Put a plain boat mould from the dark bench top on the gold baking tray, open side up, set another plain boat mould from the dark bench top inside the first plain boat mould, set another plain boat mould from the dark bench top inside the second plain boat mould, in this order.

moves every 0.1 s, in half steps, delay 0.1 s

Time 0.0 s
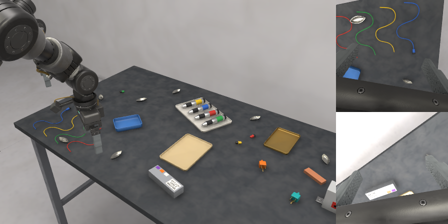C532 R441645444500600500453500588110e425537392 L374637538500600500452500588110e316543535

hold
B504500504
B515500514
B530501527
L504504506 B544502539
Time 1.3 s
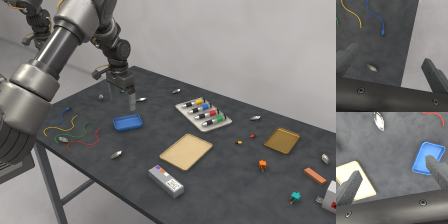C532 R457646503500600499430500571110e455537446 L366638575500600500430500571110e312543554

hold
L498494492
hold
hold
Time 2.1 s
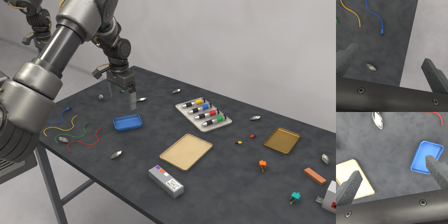C532 R457645503500600500430500571110e457537448 L366637574500600500430500571110e312543555

hold
R498510498500512500493e516512500
R496520494498526502481e530524500
R494530486498542504500
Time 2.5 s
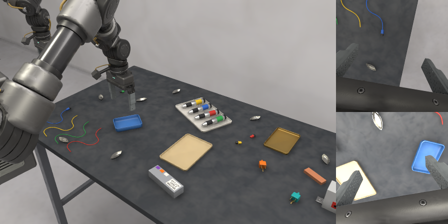C532 R456646502500600500434500575102e457538448 L366637574500600500430500571110e312543555

R492534484498554504486e538536500
R492534484498562504500e550546496
R490534486498566506491e554552494
R492532486498568506500e548546492
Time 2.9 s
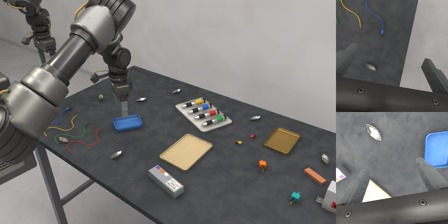C532 R455653499497600499467500594074e466545448 L366637574500600500430500571110e312543555

R492530488498568506492
R494528488500568506500
R492526490502568506492
R494526490502568506500
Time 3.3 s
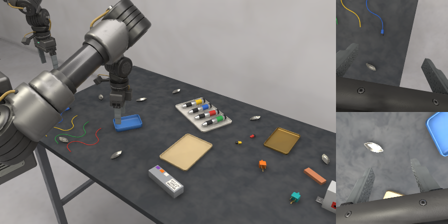C532 R454659497492600501514500599057e475554446 L366637574500600500430500571110e312543555

R494526492502568506492
R494526492502568506500
R494526492504568504500
R494526492504568504500
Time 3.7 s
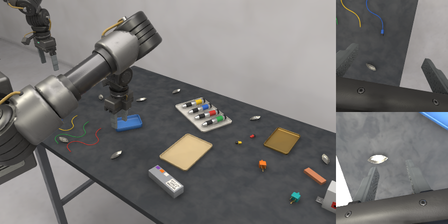C532 R452664496490599507558500581048e481561443 L366637574500600500430500571110e312543555

R496524492504568504500e520528490
R496524492504568504500e516524492
R496526492506568502500e512524496
R498526492506568502500
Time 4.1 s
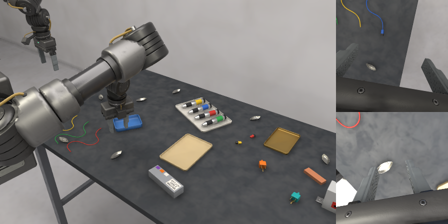C532 R451669494492599513586500550048e486567441 L366637574500600500430500571110e312543555

R496526492506566502500
R496528490506568500500
R498530490506568500500
R498532488506568500500
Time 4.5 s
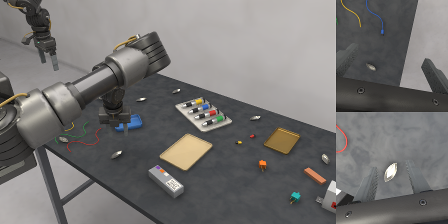C532 R451675492500598520600500499048e487573441 L366637574500600500430500571110e312543555

R498534488506568498500e486528524
R498534486506564498500e478526530
R496534486504558498500e476524530
R498530490504546498500
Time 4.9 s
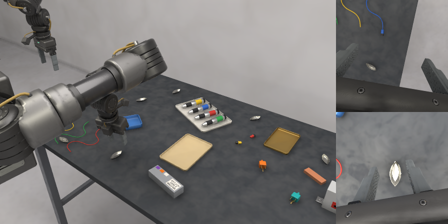C532 R450682490511597522589500454048e485579446 L366637574500600500430500571110e312543555

R498522492502532498500
R500512496500516498500
hold
hold
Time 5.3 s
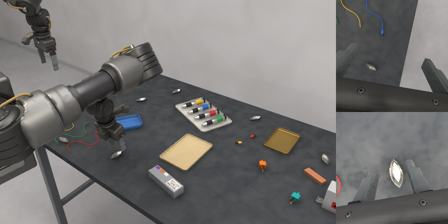C532 R450686488516597520578500438048e482583450 L366637574500600500430500571110e312543555

R500500498500500500500
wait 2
R502514496500500500493
R502528494500500500492
R502534496
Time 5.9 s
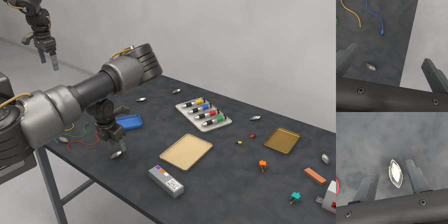C532 R450688488516597520578500438043e482583450 L366637574500600500430500571110e312543555

R502528500
R502516500
hold
hold
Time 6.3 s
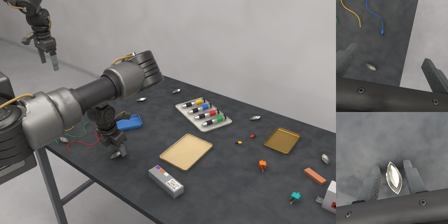C532 R451693488516597520578500438040e482588450 L366637574500600500430500571110e312543555

hold
R500500498500500500481
hold
hold
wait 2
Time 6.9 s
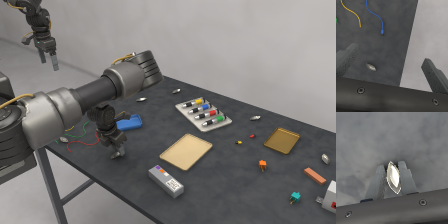C532 R451692487516597520578500438023e482588450 L366637574500600500430500571110e312543555

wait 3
R500482500
R500460500
R500434502
R500418504
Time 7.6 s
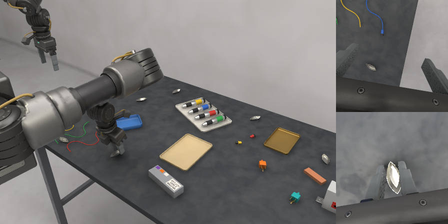C532 R451689488516597520578500438023e482586449 L366637574500600500430500571110e312543555

R504406514e498418486
R508404526e492418486
R514418544e488436492
R518436558e488460498
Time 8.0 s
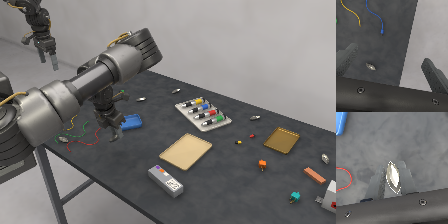C532 R451671490516597520578500438023e482570447 L366637574500600500430500571110e312543555

R518458556e488478504
R514474544e488486506
R508486526e492492504
Re496496502
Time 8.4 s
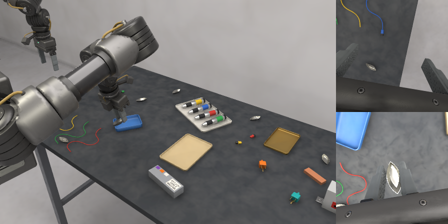C532 R455661501516597520578500438023e479565447 L366637574500600500430500571110e312543555

hold
hold
hold
B502500503
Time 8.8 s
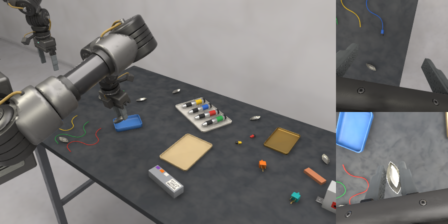C532 R455660502516597520578500438023e478564448 L366637574500600500430500571110e312543555

B506500512
B513500525
L498502504 B520501537
R498502506 B527501545
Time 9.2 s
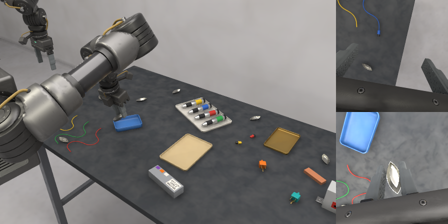C532 R453660508515597521581500442023e479564455 L361637576500600500426500568110e307543555

L498504504 B532501553
R500502504 L500502502 B535501559
B537502568
B539502573
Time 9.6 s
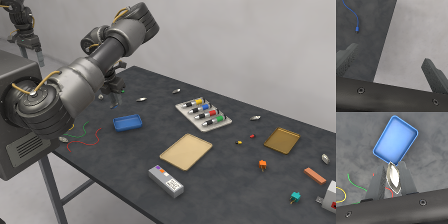C532 R444661533511597523590500456023e479564485 L342637584500600500416500554110e293543554

R496498500 L494500500 B539502573
B538502569
B535501565
B531501559
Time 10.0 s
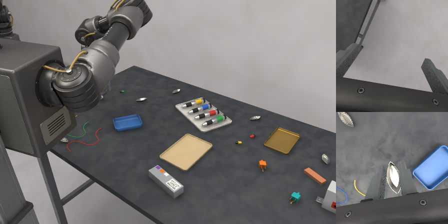C532 R427661562506597525597500477023e471564522 L315637590500600500406500535110e274543550

B525501549
L502496496 B519500538
R502498496 B512500525
L504498498 B505500513
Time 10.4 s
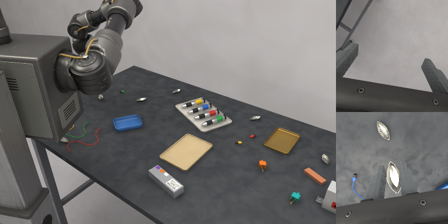C532 R412661580503597525600500491023e461564547 L298637591500600500402500521110e263543544

R506498496 L506498498
hold
L502498498
hold
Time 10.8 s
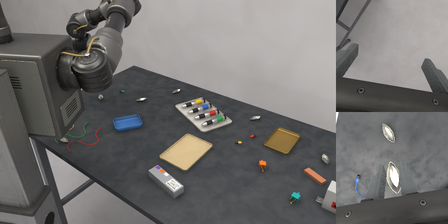C532 R410660581502597526600500493023e460564550 L296637590500600500402500519110e262543544

hold
hold
hold
L502498498
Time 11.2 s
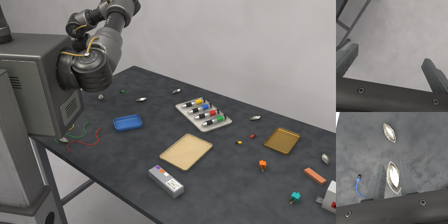C532 R410660581502597526600500493023e460564550 L295637590500600500402500519110e261543544

hold
hold
R520502492
R544504482500502500500
